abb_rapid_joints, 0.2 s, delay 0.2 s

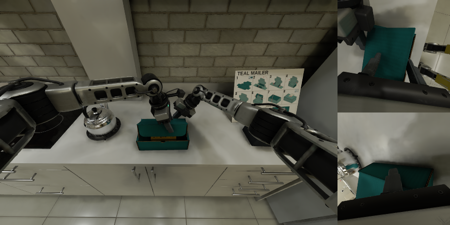R joints 70 14 -78 45 -72 67 18, 573 -22 882, -4 61 -79, 1 -79 -62, 0. L joints 85 22 -91 90 -91 68 -23, 469 -8 955, 6 -31 -95, -100 -1 -6, 62. Torso joints 445. Base. Head 0 41. Camera 123 0 1325, 75 0 -66, 0 -100 0
T_ROB_R: MoveAbsJ [69.5,14.0,-78.0,44.5,-71.8,66.5,17.7], vmax, fine, tool0;
T_ROB_R: g_MoveTo 0.0;
T_ROB_L: MoveAbsJ [84.6,22.3,-91.4,90.3,-91.4,68.5,-22.7], vmax, fine, tool0;
T_ROB_L: g_MoveTo 61.6;
Set_torso [444.5];
Set_base [0.0,0.0,0.0];
Set_head [0.0,41.3];

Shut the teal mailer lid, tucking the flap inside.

T_ROB_R: MoveAbsJ [69.6,13.9,-77.9,44.4,-71.7,66.7,17.7], vmax, fine, tool0;
T_ROB_L: MoveAbsJ [84.4,22.6,-93.2,93.5,-96.6,66.0,-18.6], vmax, fine, tool0;
T_ROB_L: g_MoveTo 61.1;
